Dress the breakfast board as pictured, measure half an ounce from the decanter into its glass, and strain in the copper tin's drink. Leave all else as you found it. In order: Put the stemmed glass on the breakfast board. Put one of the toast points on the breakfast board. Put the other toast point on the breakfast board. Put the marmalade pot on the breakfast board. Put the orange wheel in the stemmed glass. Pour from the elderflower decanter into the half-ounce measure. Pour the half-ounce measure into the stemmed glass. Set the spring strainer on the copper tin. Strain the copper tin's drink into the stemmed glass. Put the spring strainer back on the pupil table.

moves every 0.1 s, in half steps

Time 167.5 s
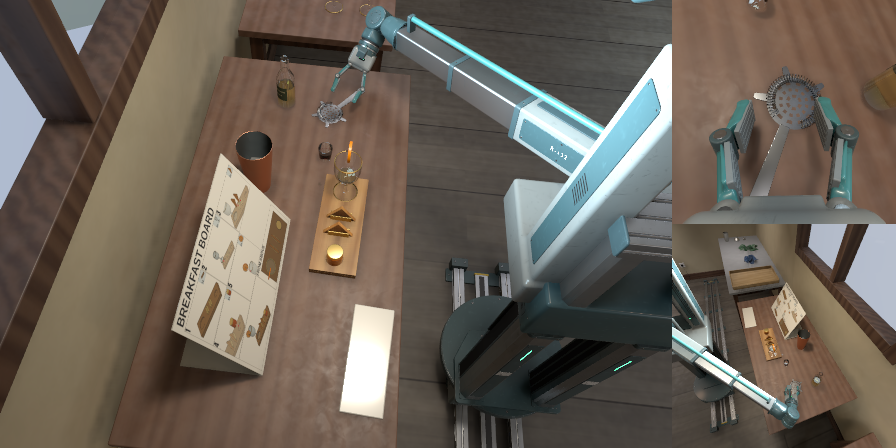C559 R515786536454561436412478542059e556747553

R513494540442556495500
R513494534449546497500
R508494527460534497500
R507498516476522498500
hold
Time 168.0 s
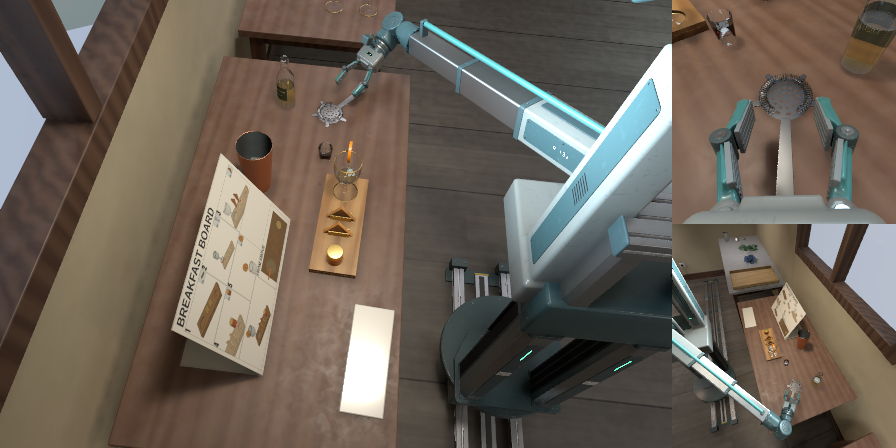C559 R517785543436542435428498570059e566756559

hold
R500500500498502500500
R500500500
hold
R500502500500500500476
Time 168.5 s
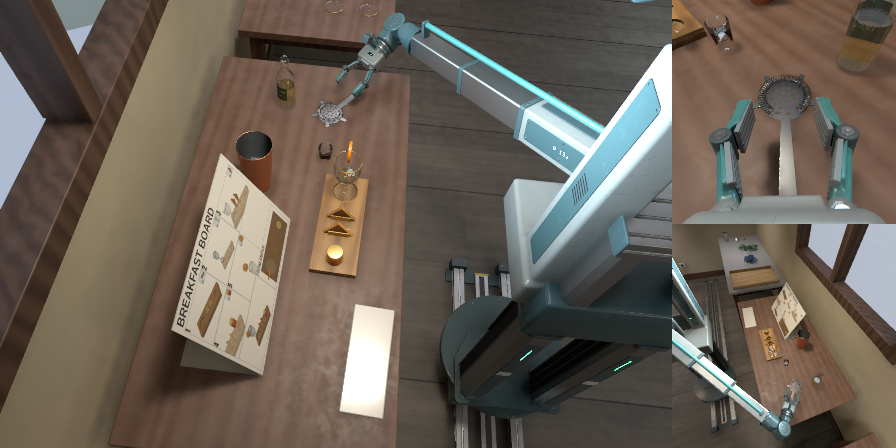C559 R518785543435541436430500572059e567756558

R500516500
R500534500
R500558500
R500572500
R500568500
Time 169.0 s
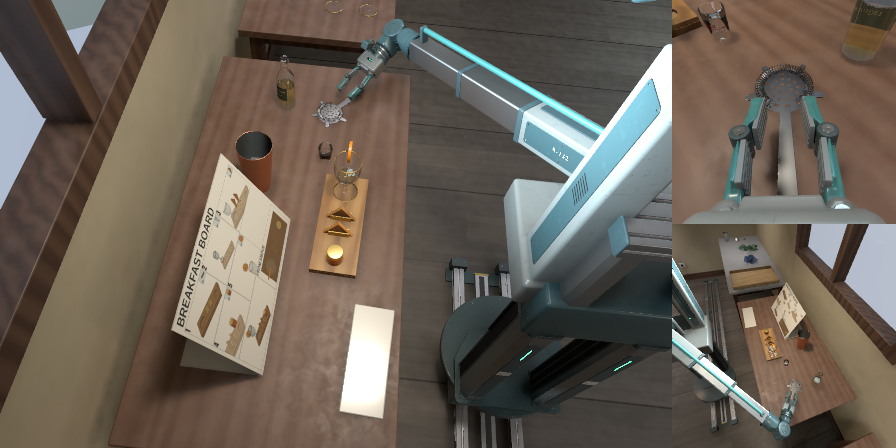C559 R518792543435541436430500572035e567763559

R500552500
R500532500
hold
hold
hold
